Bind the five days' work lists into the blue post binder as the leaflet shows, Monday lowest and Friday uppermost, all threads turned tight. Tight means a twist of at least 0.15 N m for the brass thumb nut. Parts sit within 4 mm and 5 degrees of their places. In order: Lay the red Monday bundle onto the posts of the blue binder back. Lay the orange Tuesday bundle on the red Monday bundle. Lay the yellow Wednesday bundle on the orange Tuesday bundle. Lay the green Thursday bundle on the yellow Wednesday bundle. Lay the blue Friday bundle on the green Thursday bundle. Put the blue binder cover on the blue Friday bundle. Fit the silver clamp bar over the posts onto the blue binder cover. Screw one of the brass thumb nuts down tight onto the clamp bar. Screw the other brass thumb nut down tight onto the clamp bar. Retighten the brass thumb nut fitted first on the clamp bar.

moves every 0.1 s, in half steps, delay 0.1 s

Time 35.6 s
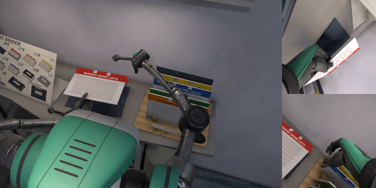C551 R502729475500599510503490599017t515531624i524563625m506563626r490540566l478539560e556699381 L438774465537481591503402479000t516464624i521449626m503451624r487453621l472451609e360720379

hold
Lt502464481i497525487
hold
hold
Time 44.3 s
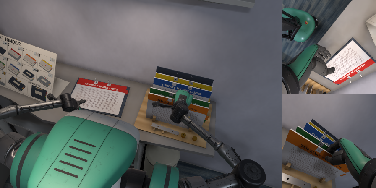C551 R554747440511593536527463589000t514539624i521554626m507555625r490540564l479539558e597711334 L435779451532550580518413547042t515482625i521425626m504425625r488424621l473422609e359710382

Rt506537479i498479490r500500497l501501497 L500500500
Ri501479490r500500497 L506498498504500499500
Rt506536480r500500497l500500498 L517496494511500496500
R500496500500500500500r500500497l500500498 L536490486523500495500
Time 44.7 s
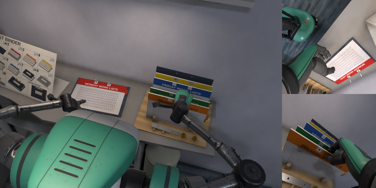C551 R554747440511593536527463589000t515540624i522554626m505555625r490540561l479540555e597711334 L436779451533547582517412544042t515482625i521425626m504425625r488424621l473422609e360710382

R500494500498500501500 L558484479539500492500e511510513
R501486502492500502500i496480490r500501498l500501498 L581478472553502487500e521518527
R501472504485500505500 L598474466564502484500e539540542
R502452506477500507500 L609470465570502482500e560562554
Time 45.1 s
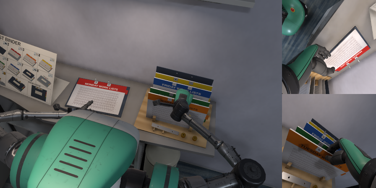C551 R554746440509594532527467590000t516540624i524554626m505555625r490540558l478540553e597711335 L448774447535521591512402518042t515482625i521425626m504425625r488424621l473422609e362712384

R502428506473498507500t503536480i494481491r500501498l500501499 L611468466573502479500e582578560
R497408505477498507500e489458531 L612468468573500479500e601586558
R494396502487498504500e488456529 L611470466573500479500e615590551
R484390501494500502500r499502499l500501499e486458530 L611468466574500481500e626584539
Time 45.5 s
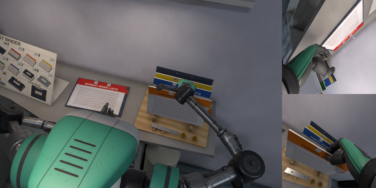C551 R554729441505599516528484595000t516540624i524553626m505554625r490541556l478541552e595702341 L473765441535465587498407464042t515482625i521425626m504425625r488424621l473422609e383730398

R470390499e482460535 L610468469574500481500e633574529
R449396498 L610468471574500481500
R429408495498500501500 L611470473572502483500
R412416493491502499500 L610468475570500484500
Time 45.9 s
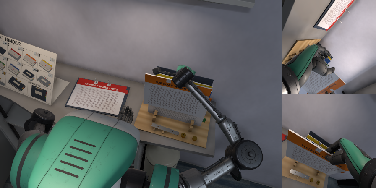C551 R545709440504599514528485595000t515540624i524553626m505554625r489543556l478542551e590695350 L495757434528423558487437423042t515482625i521425626m504425625r488424621l473422609e409743402

R401420488484504497500 L606466478568500482500
R399424486475504495500e421432574 L593468481560500485500e612534470
R407432486471504495500e413428564 L573476485547500489500e583530465
R426444486471504495500e421428542 L545486490530500495500e551524469
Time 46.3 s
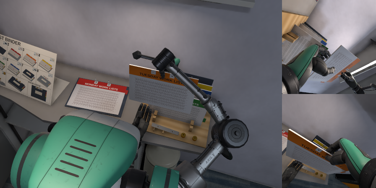C551 R528696437507600502530496595000t515540624i524553626m505554625r489543556l478542551e580686361 L512751429519405524482473406042t515482625i521425626m504425625r488424621l473422609e429748399

R448458489480504496500e443438518 L523492495516500497500e526514481
R473474494489502497500e466458505 L508496499e505508490
R491488497e485482500
R499496498t502536480e497494499
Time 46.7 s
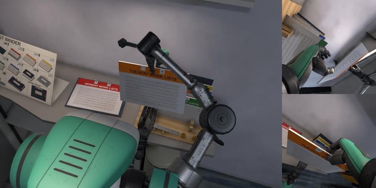C551 R519689435510599489532507595000t515540624i524553626m505554625r489543556l478542551e567673367 L517749428516402514481483403042t515482625i521425626m504425625r488424621l473422609e436752394

hold
L500500500
L497496499t500496500i500503500m500503500r500502500l500503500
L490478495497500503500t500494500i500505500m500505500r500504500l500506500
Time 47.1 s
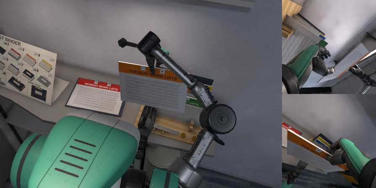C551 R519689435510599489532507595000t515540624i524553625m505554625r489543556l478542551e568673366 L517749428517402514481483403041t515481625i521425626m504425625r488425621l473423609e436752394

L483456493493498504500t500494500i500506500m500505500r500504500
L482442497493498504500t500495500i500506500m500505500r500504500l500505500
L485438500t500495500i500506500m500505500r500504500l500505500
L491448505498500501500t500495500i500506500m500505500r500504500l500505500
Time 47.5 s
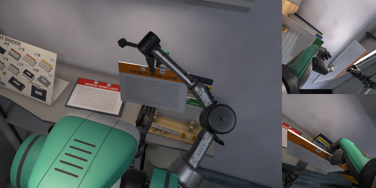C551 R519689435510599489532507595000t515540624i524553625m505554625r489543556l478542551e568673366 L514739427519404518483478404026t515474625i521433626m504432625r488430621l473430609e428749399

L496462506t500495500i500506500m500505500r500504500l500505500
L499480503t500495500i500506500m500505500r500504500l500505500
Lt500495500i500506500m500505500r500504500l500505500
Lt499495500i500506500m500505500r500504500l500505500
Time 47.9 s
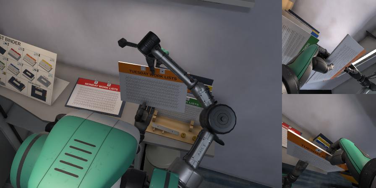C551 R519689435510599489532507595000t515540624i524553625m505554625r489543556l478542551e568673366 L513734428519404519483478404013t516468625i521441626m504438625r488435621l473436609e426747400

Lt499495500i500506500m500505500r500504500l500505500
Lt500495500i500507500m500505500r500504500l500505500
Lt500494500m500505500r500504500l500505500
Lt500499500i500502499m500506500r500504500l500505500
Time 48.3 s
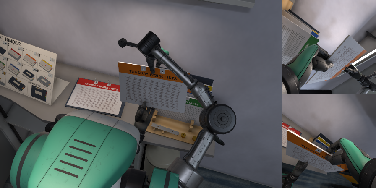C551 R519689435510599489532507595000t515540624i524553625m505554625r489543556l478542551e568673366 L513734428519404519483478404003t515463625i521446627m504445626r488440621l473443609e426747400

Lt501492497i500508497m500502499r500506500l500506500
Lt502477490i499515494m500504497r500510500l500507500
Lt505462481i498520491m500506495r500510500
Lt506459478i497521490m501507496
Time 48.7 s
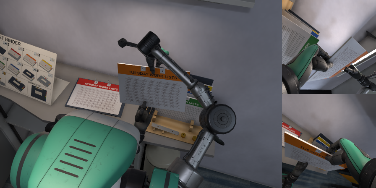C551 R519689435510599489532507595000t514540624i524552625m505555625r489543556l478542551e568673366 L513734428519404519483478404000t515463625i522449626m504448624r488448622l472449609e426747400

Lt506459478i497522490r501505498l501502499
Li497524488m501507496r501507497l501502499
Lt505461478m500508496
hold
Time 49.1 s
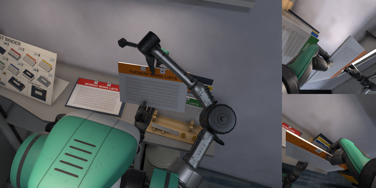C551 R519689435510599489532507595000t514540624i524552625m505554625r489543556l478542551e568673366 L513734428519404519483478404000t516462625i521448626m505448624r487450622l473451609e426747400

hold
Rt500520492i497490496m500491496
Rt499500500i500499500m500500501
Rt500499500i500501500m500501500
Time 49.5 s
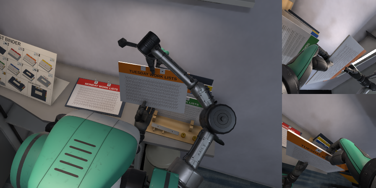C551 R519689435510599489532507595001t514538625i524553626m504554625r489543556l478542551e567673366 L513735428519404519483478404000t516461624i521447626m505448624r487451622l473452609e426747400

Rt500499500i500501500m500502500
R500500500t500499499i500502499m500502499
Rt500499499i500502499m500503499 Lt504462479r502506497
Rt500493500i501510500m500507500r500499504l501498502
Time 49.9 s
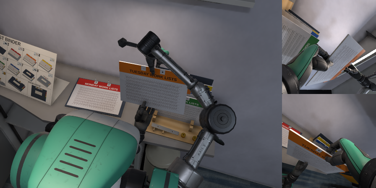C551 R519689435510599489532507595005t514536624i524556625m505557625r489543556l478542551e567673366 L513735428519404519483478404000t516461624i521447626m505448624r487451622l473452609e426747400

Rt501494500i500509500m501506500l500499502
Ri500505500m501504501r500498507l500499504
Rl500499503 Lt503462479i497526487m500506497r500504498
Rm501501500r500501503l501498505
